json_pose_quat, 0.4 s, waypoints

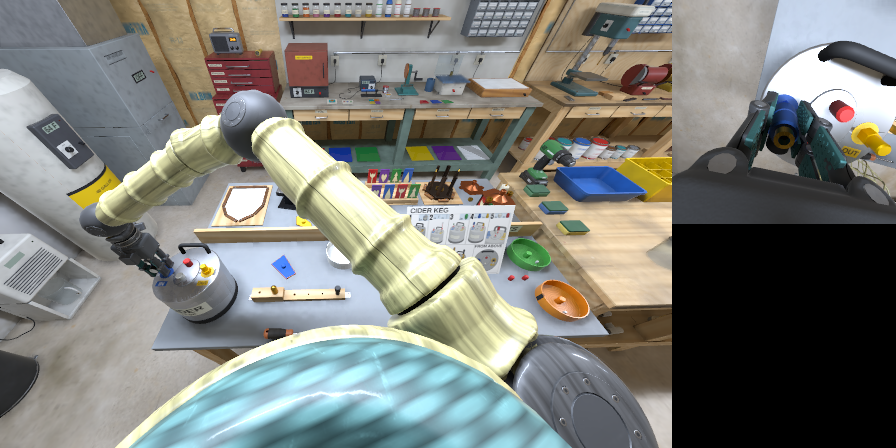R 676 378 227, 2 0 -100, -29 -96 -1, 27. Base. Head -20 48. Camera 125 -27 861, 63 -23 -74, -34 -94 0
{"arm": {"position": [0.676, 0.378, 0.227], "rotation": [0.003, -0.989, 0.146, -0.007], "gripper": 0.027}, "base": [0.000, 0.000, 0.000], "head": [-0.348, 0.839]}

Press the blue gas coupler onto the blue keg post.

{"arm": {"position": [0.677, 0.378, 0.228], "rotation": [0.004, -0.989, 0.146, -0.003], "gripper": 0.044}, "head": [-0.346, 0.838]}
